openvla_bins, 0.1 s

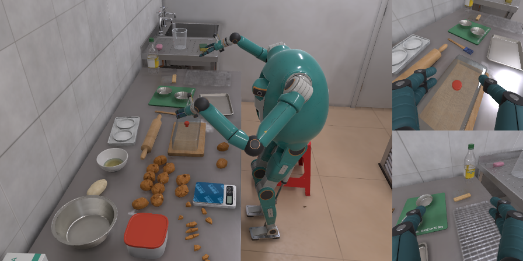R 58 -536 2237, -82 25 51, 33 -53 79, 122, tips 0 -70 146, 12 69 147, -12 69 147. L -47 -93 1726, -31 10 95, 92 -23 32, 79, tips 0 49 146, 12 -47 146, -12 -48 147. Base. Camera 1078, -1 -83 -56

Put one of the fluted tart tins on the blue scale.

121 141 122 127 128 120 245 128 128 128 128 128 128 128 128 128 128 128 128 128 128 128 161 128 128 128 128 128 128 128 128 128 128 128 128
